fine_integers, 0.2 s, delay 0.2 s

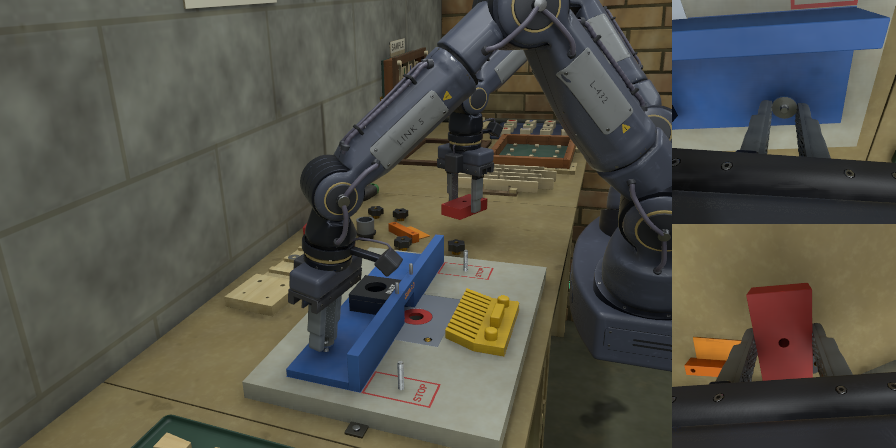R 404 -114 80, 0 0 -100, -89 45 0, 49. L 480 433 60, 14 -2 -99, 15 99 0, 22. Base. Camera 141 1087 503, 40 -85 -35, -91 -40 -6
40425,-11378,7990,16482,-26730,2,4887,47989,43256,6048,2288,29937,-135,2243,0,0,0

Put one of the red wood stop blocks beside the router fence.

37898,-982,11008,8711,-30137,66,3889,47965,43354,5247,2288,29949,-145,0,-2,-2,-1
